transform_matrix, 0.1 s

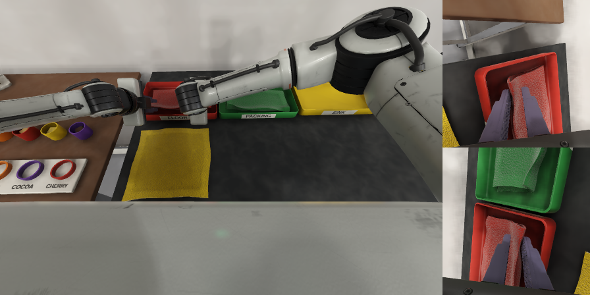R 577 68 35, 68 1 -73, -73 -1 -68, 21. L 572 261 37, 68 1 -73, 73 2 68, 21. Base. Head 0 60. Camera 137 0 466, 50 0 -87, 0 -100 0
right matrix: 0.017 -0.733 0.680 0.577 -1.000 -0.013 0.012 0.068 0.000 -0.680 -0.733 0.035; gripper: 0.021
left matrix: -0.020 0.732 0.681 0.572 1.000 0.016 0.012 0.261 -0.002 0.681 -0.732 0.037; gripper: 0.021
base: 0.000 0.000 0.000
head: 0.000 1.045

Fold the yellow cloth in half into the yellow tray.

right matrix: 0.017 -0.732 0.681 0.574 -1.000 -0.013 0.011 0.068 0.000 -0.681 -0.732 0.038
left matrix: -0.020 0.731 0.682 0.570 1.000 0.016 0.012 0.261 -0.002 0.682 -0.731 0.040
